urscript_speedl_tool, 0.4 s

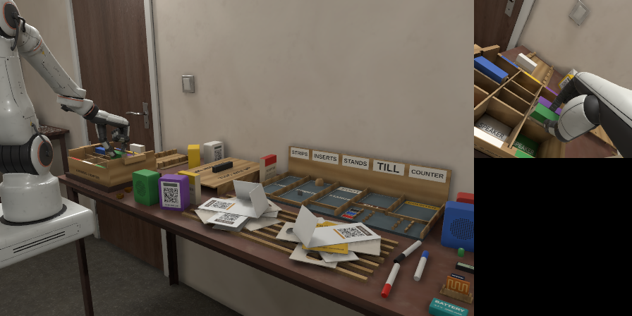R -487 335 1442, 9 99 11, 64 -15 75, 8, tips 21 47 176, 22 89 178, 9 64 89, -14 60 80, -31 59 72. Base. Camera 470, 0 25 97, 100 2 0

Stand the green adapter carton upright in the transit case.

speedl(in_tool([0.001, -0.007, 0.041, 0.00, 0.00, 0.00]), a=5)
rq_move(255)
set_thumb([0.000, 0.000, 0.000])
set_index([0.000, 0.000, 0.000])
set_middle([0.000, 0.000, 0.000])
set_ring([0.000, 0.000, 0.000])
set_little([0.000, 0.000, 0.000])
set_base([0.000, 0.000, 0.000])
